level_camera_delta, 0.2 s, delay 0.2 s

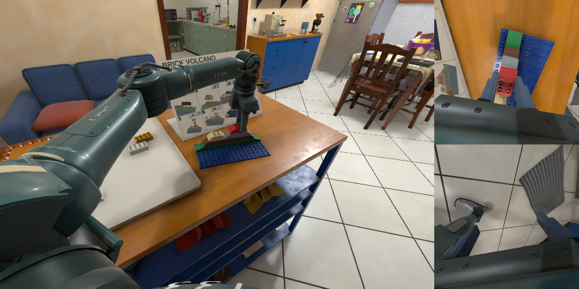R 281 811 -276, -22 90 -37, 21 -33 -92, 110. L 86 347 546, 0 100 2, 27 2 -96, 31. Base. Head 30 39. Camera 1293, 0 62 78, 100 0 0

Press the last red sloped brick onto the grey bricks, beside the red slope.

R500500500500500500500 L500515500499500500493 B500500500
